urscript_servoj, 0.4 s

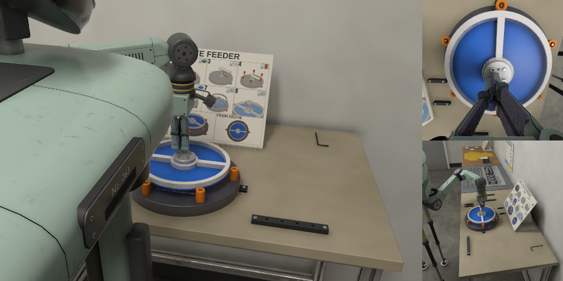R joints -49 112 74 112 64 96 21, 635 -87 110, 0 0 -100, -100 -3 0, 0. Torso joints 602. Base. Camera -261 -306 589, 88 14 -45, 17 -98 4
servoj([-0.8596, 1.9500, 1.2884, 1.9521, 1.1137, 1.6758, 0.3709])
rq_move(255)
set_torso([0.602])
set_base([0.000, 0.000, 0.0000])

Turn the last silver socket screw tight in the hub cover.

servoj([-0.8612, 1.9556, 1.2949, 1.9519, 1.1096, 1.6689, -0.5841])
